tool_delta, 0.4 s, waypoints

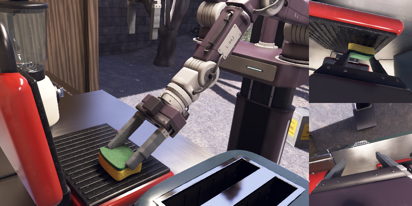R -32 142 966, 0 100 0, 64 0 -77, 110. L -46 338 531, -64 61 -46, 59 1 -81, 69. Camera 428, 3 38 93, 100 -7 0

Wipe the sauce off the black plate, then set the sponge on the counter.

R500501500500500500500 L513451434511503509499
